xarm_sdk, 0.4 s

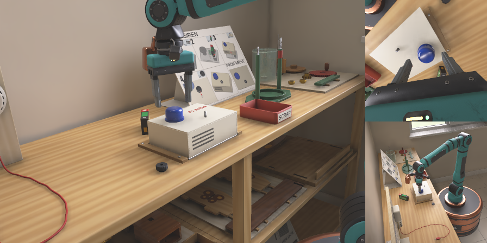R 546 68 129, 0 0 -100, 59 81 0, 75. Camera 84 771 358, 50 -80 -33, -86 -51 -6
arm.set_servo_cartesian([546.2, 68.0, 128.5, 179.8, 0.1, 144.1])
arm.set_gripper_position(578)

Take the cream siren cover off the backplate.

arm.set_servo_cartesian([546.0, 68.5, 91.8, 179.8, 0.2, 144.2])
